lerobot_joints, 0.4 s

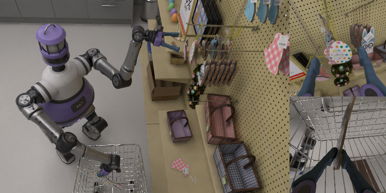R joints 77 1 -127 38 -76 86 15, 537 -184 656, -30 -39 -87, 44 -87 23, 3. L joints 100 -11 22 85 128 86 -16, 548 437 1441, 78 61 -14, 61 -79 0, 100. Torso joints 156. Camera 1007 -469 2306, -33 48 -81, 76 65 8
{"right_j1.pos": 76.6, "right_j2.pos": 0.6, "right_j3.pos": -126.6, "right_j4.pos": 38.4, "right_j5.pos": -76.1, "right_j6.pos": 85.8, "right_j7.pos": 14.8, "right_grip.pos": 3, "left_j1.pos": 99.9, "left_j2.pos": -11.2, "left_j3.pos": 21.8, "left_j4.pos": 85.3, "left_j5.pos": 127.9, "left_j6.pos": 85.7, "left_j7.pos": -16.4, "left_grip.pos": 100, "t1.pos": 156.4}

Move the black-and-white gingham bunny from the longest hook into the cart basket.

{"right_j1.pos": 74.7, "right_j2.pos": 0.6, "right_j3.pos": -123.2, "right_j4.pos": 36.7, "right_j5.pos": -79.8, "right_j6.pos": 86.7, "right_j7.pos": 14.4, "right_grip.pos": 0, "left_j1.pos": 99.7, "left_j2.pos": -11.2, "left_j3.pos": 21.9, "left_j4.pos": 85.7, "left_j5.pos": 128.0, "left_j6.pos": 85.6, "left_j7.pos": -16.5, "left_grip.pos": 100, "t1.pos": 157.8}
